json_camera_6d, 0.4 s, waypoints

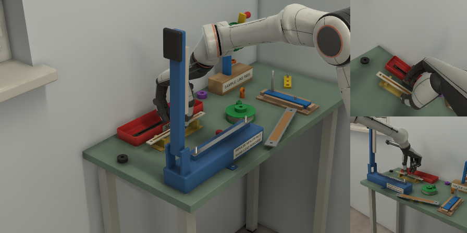R 3 4 1650, 4 88 47, -74 -29 61, 42, tips 21 35 177, 34 98 178, 9 98 178, -14 57 94, -30 55 84. Camera 831, -4 -89 -46
{"arm": {"position": [0.003, 0.004, 1.650], "rotation": [-0.675, 0.368, -0.639, -0.736, -0.292, 0.610], "gripper": 0.042, "thumb": [0.021, 0.035, 0.177], "index": [0.034, 0.098, 0.178], "middle": [0.009, 0.098, 0.178], "ring": [-0.014, 0.057, 0.094], "little": [-0.030, 0.055, 0.084]}}

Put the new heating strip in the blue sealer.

{"arm": {"position": [0.004, 0.015, 1.654], "rotation": [-0.675, 0.368, -0.639, -0.736, -0.292, 0.610], "gripper": 0.029, "thumb": [0.021, 0.042, 0.177], "index": [0.034, 0.091, 0.178], "middle": [0.009, 0.091, 0.178], "ring": [-0.014, 0.057, 0.093], "little": [-0.030, 0.055, 0.084]}}
